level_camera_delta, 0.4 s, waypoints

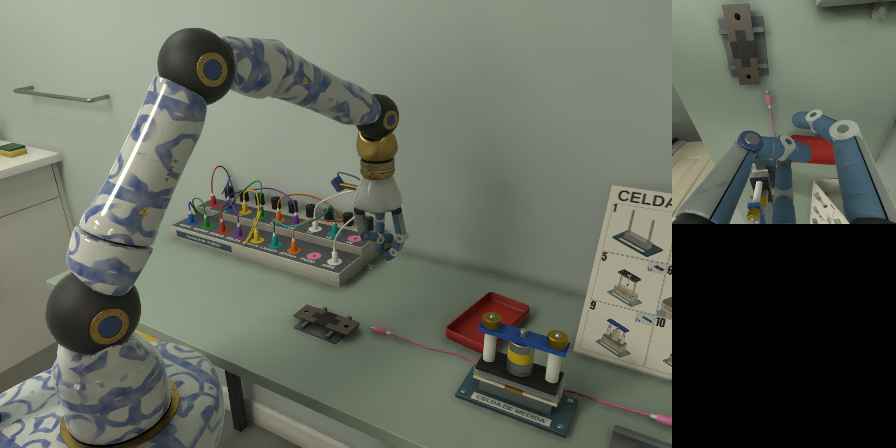R 59 469 908, 0 100 0, 92 -1 38, 24, tips 0 22 119, 17 9 146, -17 9 147. Base. Camera 626, -2 41 91, 100 5 0

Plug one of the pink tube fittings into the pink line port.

R518525464495547527501t500500500i501500500m500500500 B500500500
